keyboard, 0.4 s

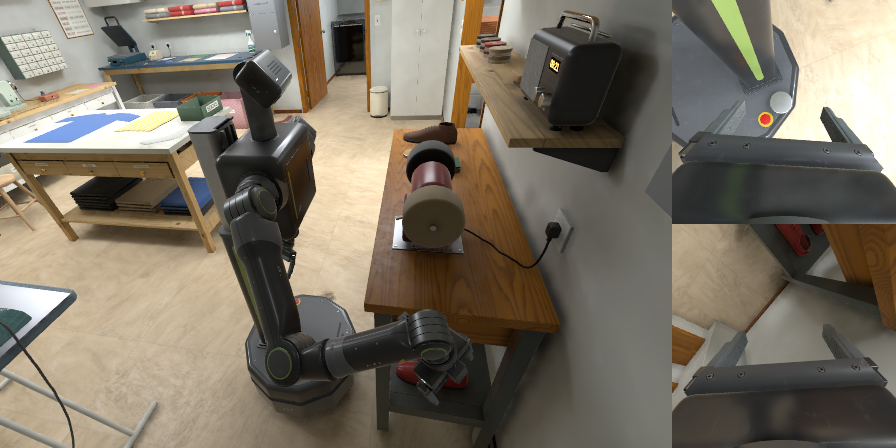R 187 692 359, 33 94 12, 73 -33 59, 110. L -365 1082 1111, -34 85 -41, -77 0 64, 110. Camera 1553, -5 59 80, 100 9 0

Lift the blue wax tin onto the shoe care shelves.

R> f35 L> f36
